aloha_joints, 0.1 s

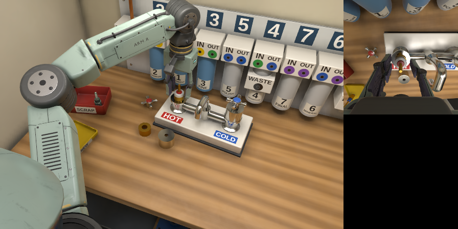R joints -43 114 84 80 -113 -100 -33, 780 1 118, 0 0 -100, -11 -99 0, 46. Torso joints 584. Camera 154 -195 689, 65 23 -72, 34 -94 1
[-0.759, 1.984, 1.463, 1.394, -1.965, -1.740, -0.583, 0.38, 0.584]

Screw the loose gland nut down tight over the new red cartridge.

[-0.755, 1.992, 1.456, 1.381, -1.969, -1.752, -0.579, 0.38, 0.584]
